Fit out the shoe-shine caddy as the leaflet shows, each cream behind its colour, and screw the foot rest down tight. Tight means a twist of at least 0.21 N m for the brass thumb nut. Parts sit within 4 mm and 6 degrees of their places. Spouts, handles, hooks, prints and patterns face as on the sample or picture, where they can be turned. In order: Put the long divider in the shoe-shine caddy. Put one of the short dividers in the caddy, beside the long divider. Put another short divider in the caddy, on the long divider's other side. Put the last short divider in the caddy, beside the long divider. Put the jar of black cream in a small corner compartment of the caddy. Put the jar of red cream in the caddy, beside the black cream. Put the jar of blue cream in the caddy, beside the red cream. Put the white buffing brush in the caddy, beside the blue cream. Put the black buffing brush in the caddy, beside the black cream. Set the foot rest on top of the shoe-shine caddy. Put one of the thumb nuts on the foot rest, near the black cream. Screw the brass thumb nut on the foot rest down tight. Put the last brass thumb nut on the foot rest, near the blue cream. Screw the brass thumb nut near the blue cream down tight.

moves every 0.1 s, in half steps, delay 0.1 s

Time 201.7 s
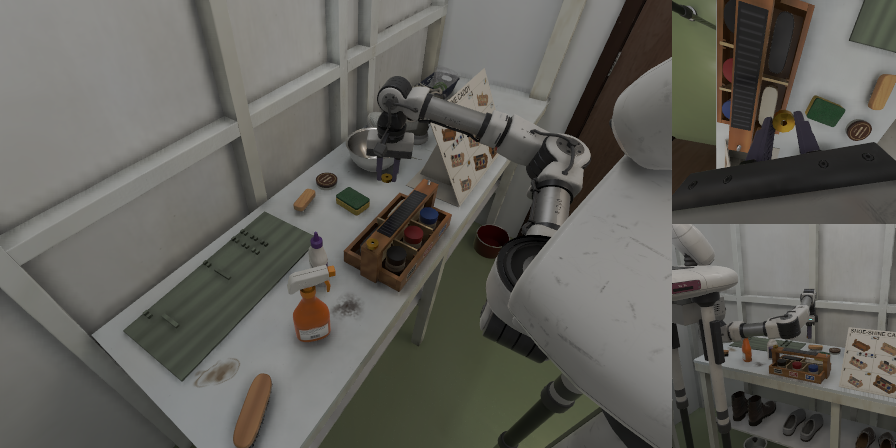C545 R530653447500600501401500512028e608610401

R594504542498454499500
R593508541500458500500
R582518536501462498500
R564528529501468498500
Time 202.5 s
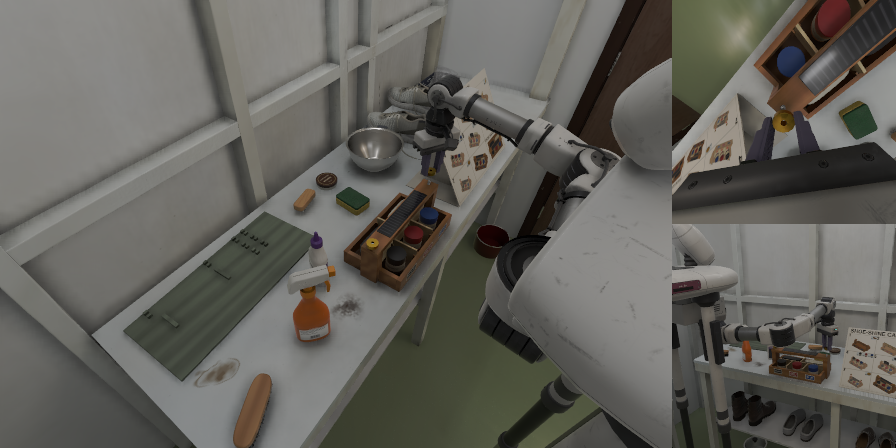C545 R560660460501600500408501461028e621615393

R499508502
R500502500
hold
hold
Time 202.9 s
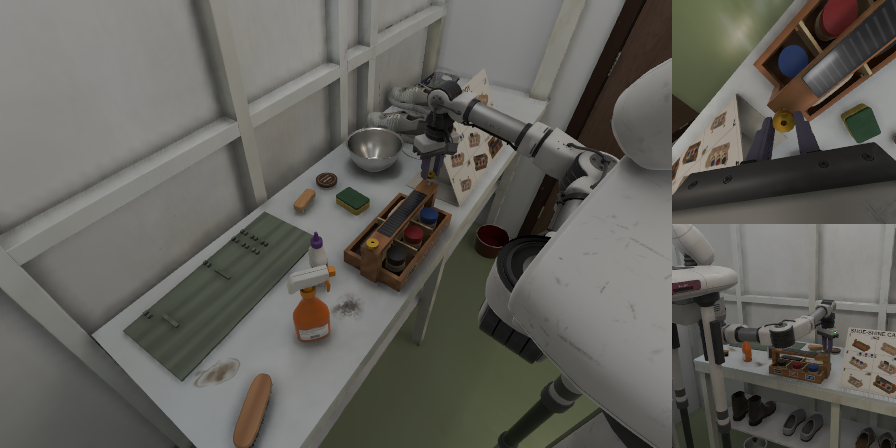C545 R560662460501600500408501460028e621616393

hold
R500502500
R498506499
R498510499
R499510497
R499510497
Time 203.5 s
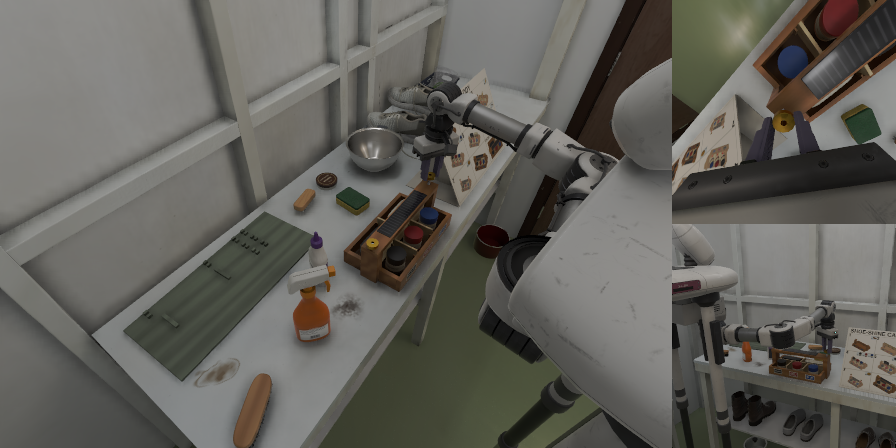C545 R560663460501600500408501460028e621616393

R500510500
R500510500
R500510500
hold
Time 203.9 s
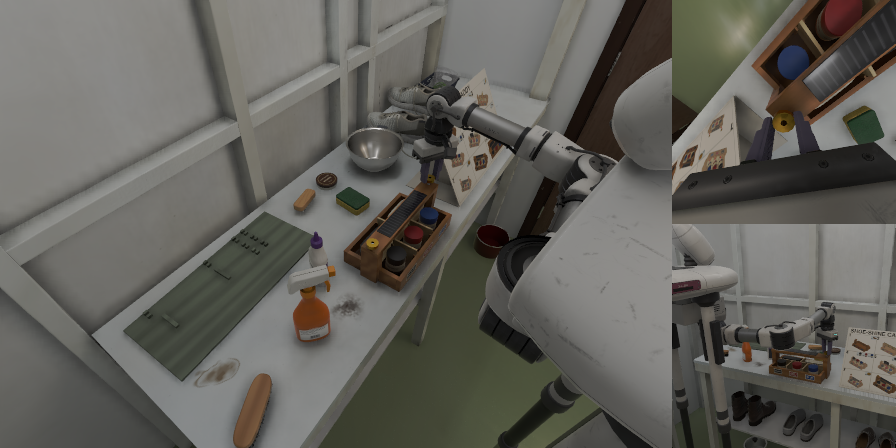C545 R560666460501600500408501460028e621618393

R500500500
hold
hold
hold
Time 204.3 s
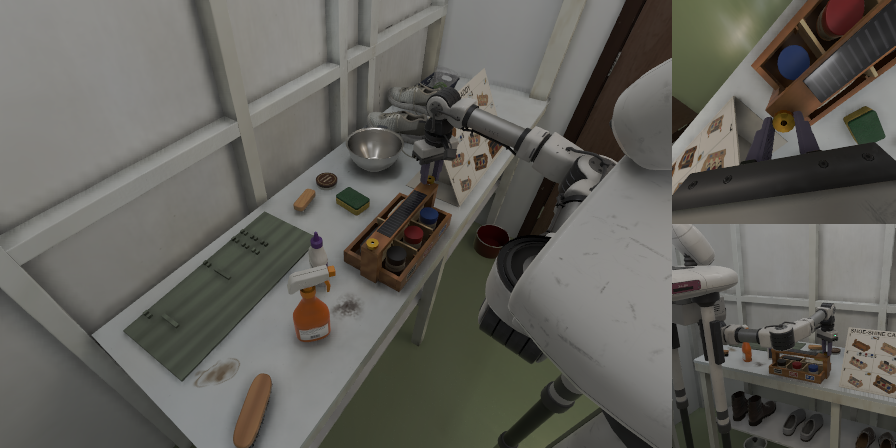C545 R560666460501600500408501460028e621618393

hold
hold
hold
hold
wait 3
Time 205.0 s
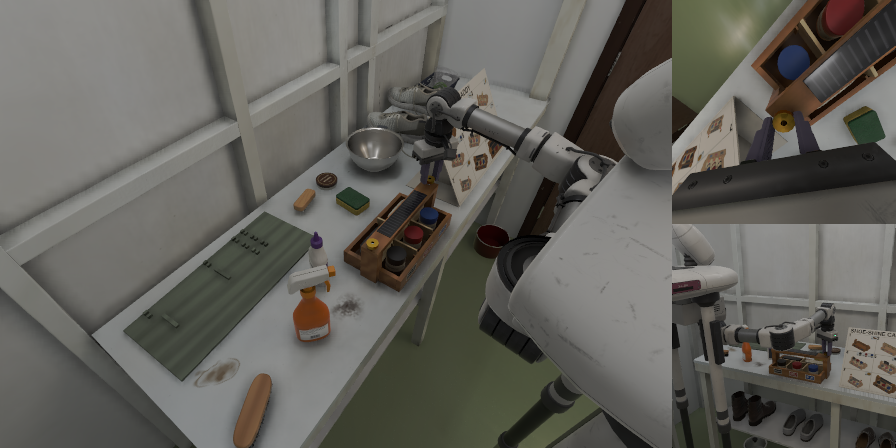C545 R560666460501600500408501460028e621618393

R498500499501516498500
R498500499501536498500
R498500499502566501500
R498500499502592501500
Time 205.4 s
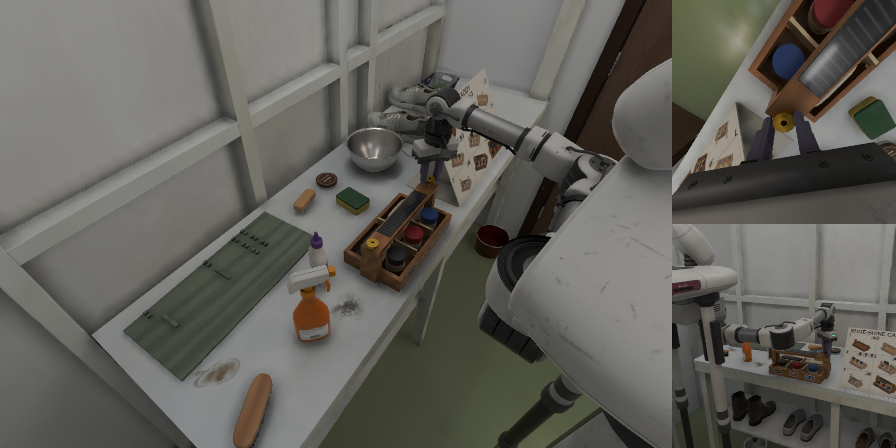C545 R560666460501600501403502478028e621617393

R497500501502606501500
R496500500499608502500
R496500500499608502500
R496500500502608501500
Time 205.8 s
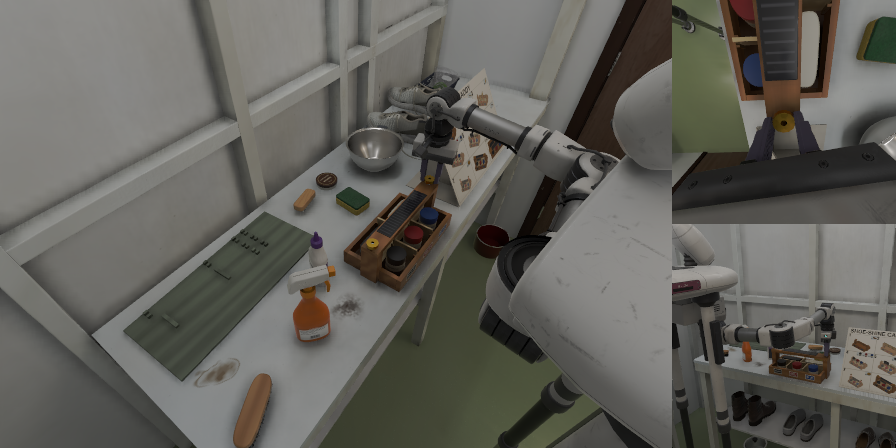C545 R560666460501600501415501552028e621616393

R496500500502610501500
R494500501502610501500
R494500501502610501500
R494500501502608501500e500500500
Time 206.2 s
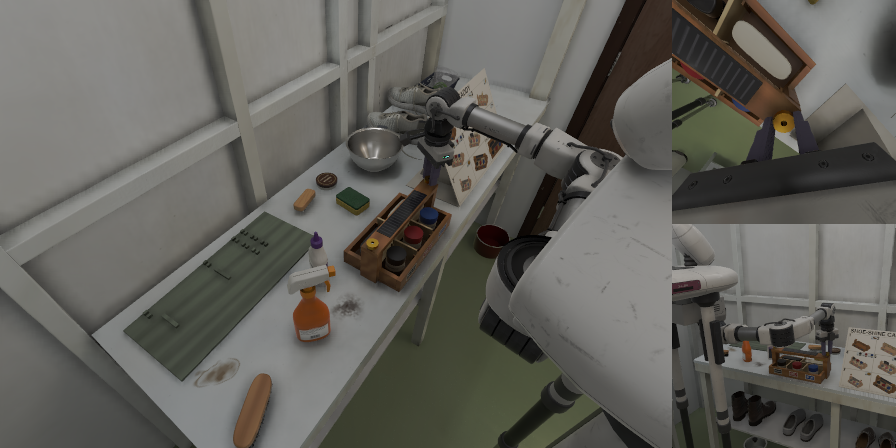C545 R560666460502600500479500598027e621615393

R497500501503608502500
R497500501503610502500
R497500501502610501500
R496500502503608499500
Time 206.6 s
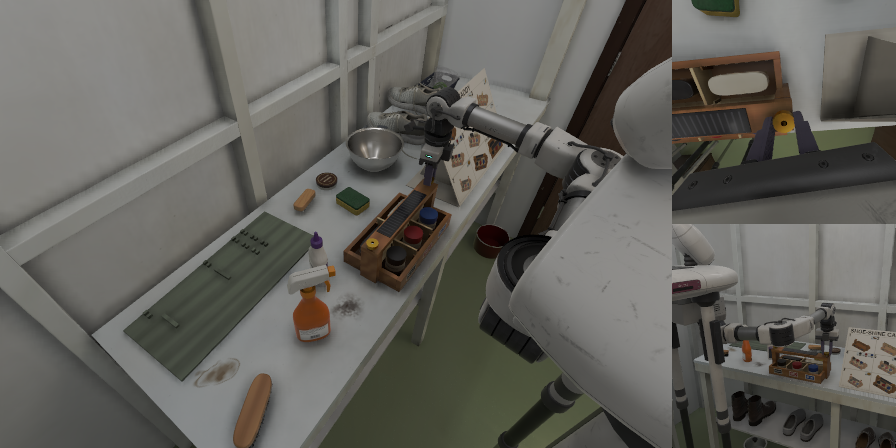C545 R560666460501600500556499583027e621614393

R496500502503608499500
R498500503503610499500
R499500502502610501500
R499500502503610499500
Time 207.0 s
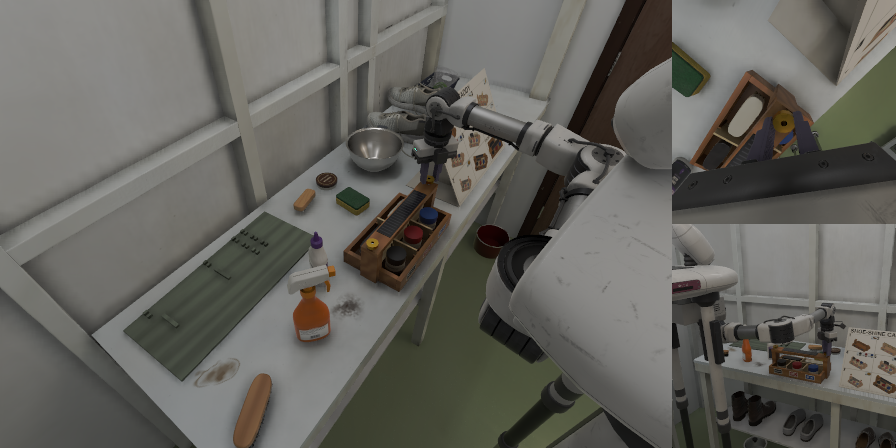C545 R560666460501600500599499517027e621612393

R499500502503610499500
R499500502502608501500e501498498
R499500502502608501500
R499500502502610501500
